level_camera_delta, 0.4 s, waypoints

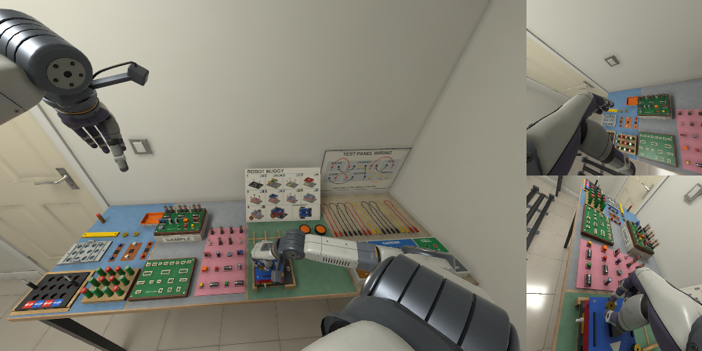R -9 673 352, -2 100 1, -91 -2 42, 5, tips 15 31 124, 16 59 126, 7 44 66, -10 41 59, -22 41 53. L -335 199 365, 0 100 0, 61 0 -80, 96, tips 15 12 123, 21 -106 124, 4 -106 125, -13 -107 122, -28 -104 102. Base. Camera 788, 0 57 82, 100 0 0

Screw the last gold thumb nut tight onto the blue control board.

R487511480501512501495t501507498i501494498m500500500r500500500l500500500 L500500500 B500500500
